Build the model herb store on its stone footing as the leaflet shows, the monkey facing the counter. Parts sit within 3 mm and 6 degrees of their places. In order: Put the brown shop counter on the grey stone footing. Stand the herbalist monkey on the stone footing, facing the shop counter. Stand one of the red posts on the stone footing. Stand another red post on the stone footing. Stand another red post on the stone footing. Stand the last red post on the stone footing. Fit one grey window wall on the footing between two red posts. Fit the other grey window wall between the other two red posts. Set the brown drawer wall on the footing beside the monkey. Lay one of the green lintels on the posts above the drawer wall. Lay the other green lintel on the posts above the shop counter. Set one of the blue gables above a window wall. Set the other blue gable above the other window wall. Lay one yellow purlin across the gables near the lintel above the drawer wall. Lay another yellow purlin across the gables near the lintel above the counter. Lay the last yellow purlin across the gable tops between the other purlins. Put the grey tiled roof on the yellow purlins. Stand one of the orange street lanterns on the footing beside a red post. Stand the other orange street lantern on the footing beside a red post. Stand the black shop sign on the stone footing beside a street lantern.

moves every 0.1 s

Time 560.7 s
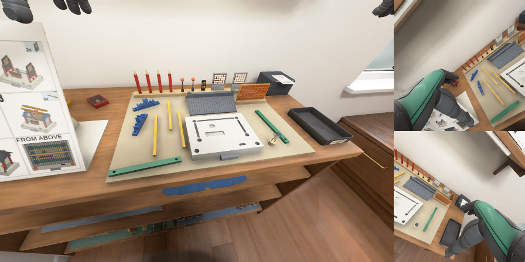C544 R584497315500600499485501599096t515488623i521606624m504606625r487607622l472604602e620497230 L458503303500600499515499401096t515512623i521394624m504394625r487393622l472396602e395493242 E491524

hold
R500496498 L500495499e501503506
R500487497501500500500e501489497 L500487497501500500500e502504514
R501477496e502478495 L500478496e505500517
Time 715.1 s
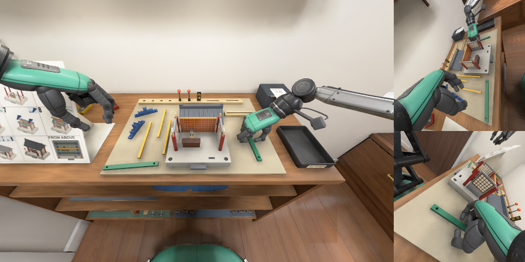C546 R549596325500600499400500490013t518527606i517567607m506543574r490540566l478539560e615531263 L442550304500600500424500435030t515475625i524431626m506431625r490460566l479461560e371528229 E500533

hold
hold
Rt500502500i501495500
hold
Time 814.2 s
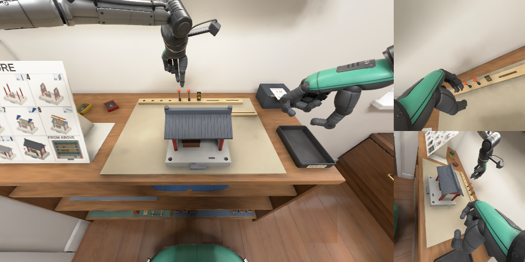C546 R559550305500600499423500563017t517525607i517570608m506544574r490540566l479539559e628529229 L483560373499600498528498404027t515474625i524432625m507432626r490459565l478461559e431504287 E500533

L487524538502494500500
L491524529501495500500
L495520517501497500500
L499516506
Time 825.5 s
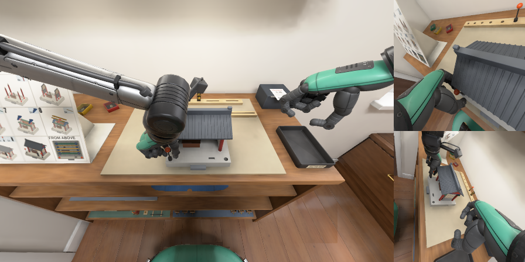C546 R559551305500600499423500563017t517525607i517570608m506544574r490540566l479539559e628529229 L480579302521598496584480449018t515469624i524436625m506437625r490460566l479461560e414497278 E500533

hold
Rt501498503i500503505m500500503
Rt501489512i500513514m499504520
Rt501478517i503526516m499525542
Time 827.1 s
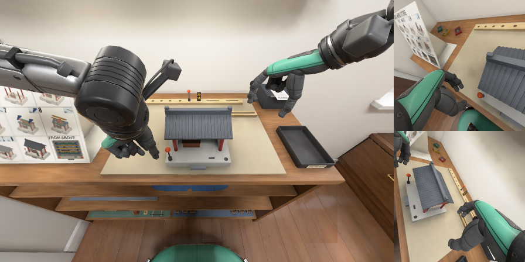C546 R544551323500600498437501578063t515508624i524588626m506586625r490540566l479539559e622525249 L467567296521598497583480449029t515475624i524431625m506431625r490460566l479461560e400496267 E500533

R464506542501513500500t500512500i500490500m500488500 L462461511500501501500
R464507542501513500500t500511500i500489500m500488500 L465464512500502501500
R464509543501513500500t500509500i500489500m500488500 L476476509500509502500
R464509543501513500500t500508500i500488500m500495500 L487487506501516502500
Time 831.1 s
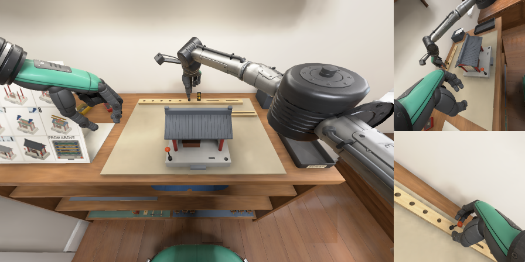C546 R490580386499600499499501600028t515525624i524568626m506568625r490540566l479539559e543530293 L447550304500600500424500435030t515475624i524431625m506431625r490460566l479461560e372526231 E500533

R500506500
hold
hold
Rt500502500i500496500m500497500
Rt500505500i500494500m500495500
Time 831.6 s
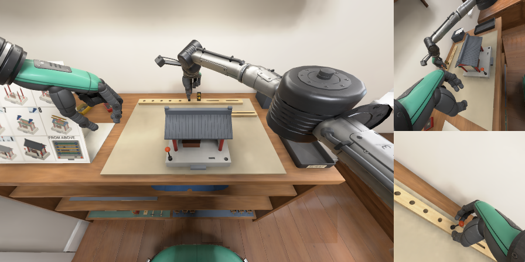C546 R490582386499600499499501600025t515526624i524566626m506566625r490540566l479539559e543530293 L447550304500600500424500435030t515475624i524431625m506431625r490460566l479461560e372526231 E500533

Ri500493500m500495500
Rt500504500i500493500m500495500
Rt500504500i500493500m500495500
Rt500504500i500493500m500495500
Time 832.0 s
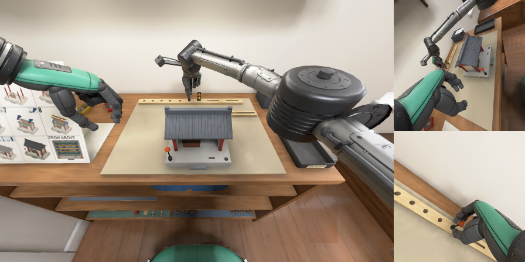C546 R490581386499600499499501600012t515532624i524558626m506560626r490540566l479539559e543530293 L447550304500600500424500435030t515475624i524431625m506431625r490460566l479461560e372526231 E500533

Rt500504500i500493499m500495500
Rt500504500i500494499m500495500
Rt500504500m500494500
Rt500505500m500494500
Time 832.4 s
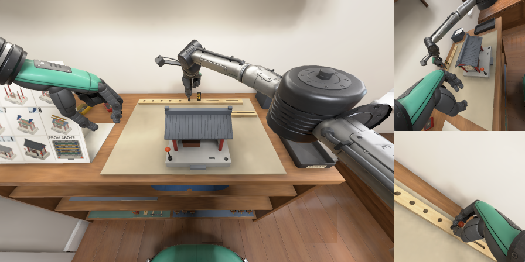C546 R490581386499600499499501600000t515537624i524551625m506553626r490540566l479539559e543530293 L447550304500600500424500435030t515475624i524431625m506431625r490460566l479461560e372526231 E500533

Rt500505500
Rt500505500
Rt500502499i499499500m500499499
Rt500504498i499498499m500497498r500500498l500501499
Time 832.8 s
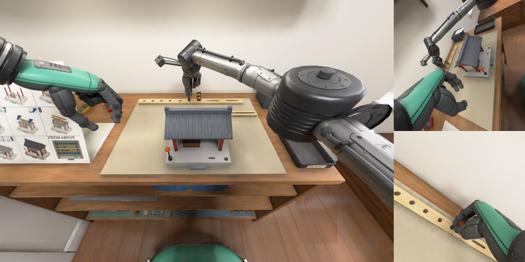C546 R490581386499600499499501600000t515540624i524551626m506550625r490540566l479539559e543530293 L447550304500600500424500435030t515475624i524431625m506431625r490460566l479461560e372526231 E500533

Ri499497499r500500497l500500498
R500499500t500504499m500497499r500500497l500500497
R500492500r500500497l500500498
R501485499m500499500r500501498l501501498
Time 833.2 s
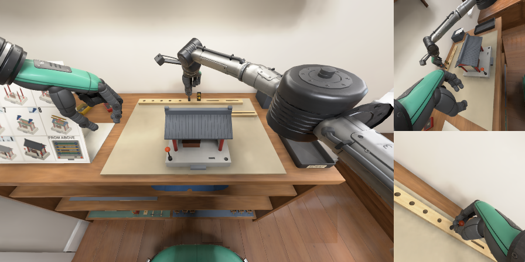C546 R490579386499600499499501600000t515541624i524551625m506547624r490540562l478539556e543530293 L447550304500600500424500435030t515475624i524431625m506431625r490460566l479461560e372526231 E500533

R506478497500504500500r500501498
R514476494499508500500
R523477490497513501500m500501500
R530482485496517502500e530484500
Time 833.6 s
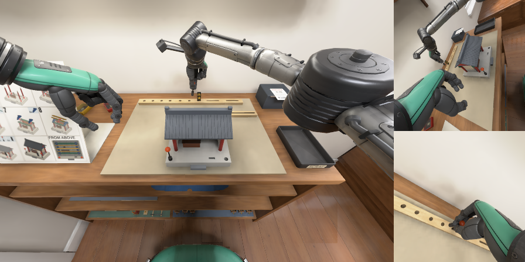C546 R497570383498600497513503599000t515542624i524550625m506548624r490541561l479540555e549525294 L447550304500600500424500435030t515475624i524431625m506431625r490460566l479461560e372526231 E500533

R533485481495519502500e533485498
R534488478495520502500e534487496
R533490475495520503500
R533492473496520503500
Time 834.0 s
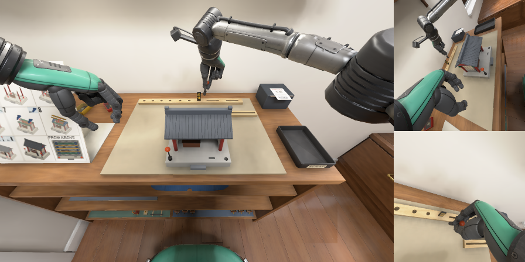C546 R511565373492599493541509591000t516542624i524551625m506549625r490541561l479540555e563519293 L447550304500600500424500435030t515475624i524431625m506431625r490460566l479461560e372526231 E500533

R532493471496519503500
R531494469496519504500
R530494465496519504500e534495489
R529495461496520504500e535495486
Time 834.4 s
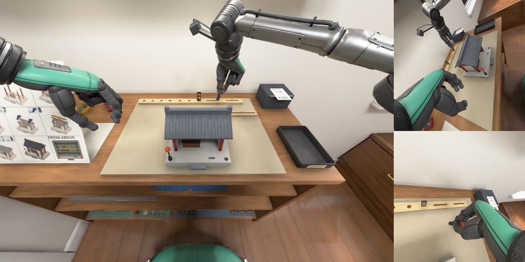C546 R523563359485599492564516576000t516542624i524551625m506549625r490541561l479540555e578517289 L447550304500600500424500435030t515475624i524431625m506431625r490460566l479461560e372526231 E500533

R528496456496519504500e535495484
R527498451497518504500
R523499447497516503500
R519500445497513502500
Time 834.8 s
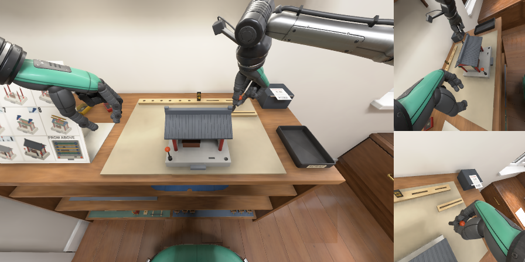C546 R533562339478597495579521557000t516542624i524551625m506549625r490541561l479540555e594517281 L447550304500600500424500435030t515475624i524431625m506431625r490460566l479461560e372526231 E500533

R513502444498508501500e529501479
R509504443e526501479
R503506442498501500500e521501482
R498508443e514494485
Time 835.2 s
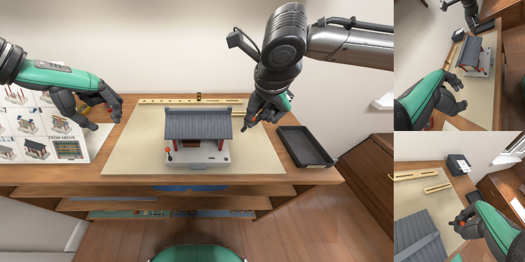C546 R536564315477597496582522553000t516542624i524551625m506549625r490541561l479540555e605517273 L447550304500600500424500435030t515475624i524431625m506431625r490460566l479461560e372526232 E500533

R492512447e507492491
R488515453e501495498
R485518472
R485518492 L500500500
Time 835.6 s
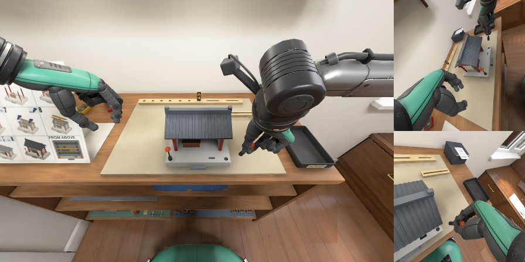C546 R532570300477597495582522553000t516542624i524551625m506549625r490541561l479540555e605515272 L447550304500600500424500435030t515475624i524431625m506431625r490460566l479461560e372526232 E500533

R487514506
R490509509
R495504506
R498501502
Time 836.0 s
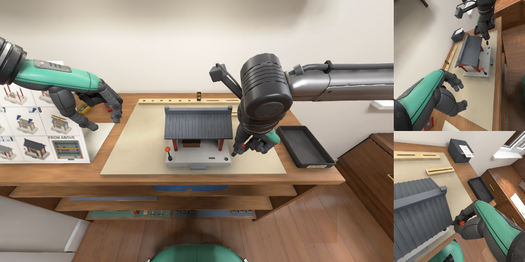C546 R528573302477597494582523552000t516542624i524551625m506549625r490541561l479540555e602517275 L447550304500600500424500435030t515475624i524431625m506431625r490460566l479461560e372526231 E500533

hold
hold
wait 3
R499500499500500501500
R497501499
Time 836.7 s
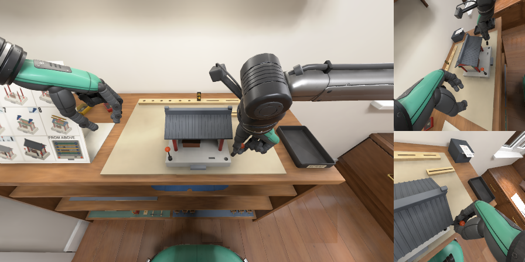C546 R528573302476597494582523553000t516542624i524551625m506549625r490541561l479540555e601517276 L447550304500600500424500435030t515475624i524431625m506431625r490460566l479461560e372526231 E500533

R496501498500500502500
R495501498500500502500
R495501498499500502500
R495502498499500502500
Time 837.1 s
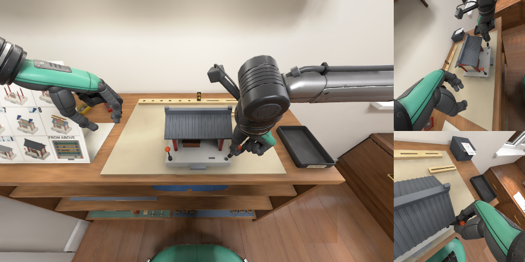C546 R526574301473596493581526552000t516542624i524551625m506549625r490541561l479540555e601517276 L447550304500600500424500435030t515475624i524431625m506431625r490460566l479461560e372526231 E500533

R495502499500500502500
R495502499500500502500
R495502498
R497503499499500501500
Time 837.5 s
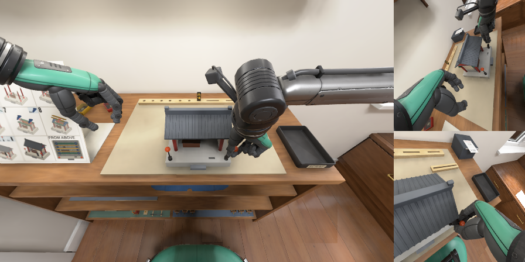C546 R524575301471596493581528552000t516542624i524551625m506549625r490541561l479540555e600518277 L447550304500600500424500435030t515475624i524431625m506431625r490460566l479461560e372526231 E500533

R499503499500500501500
R501502499
R502501499
R502501499
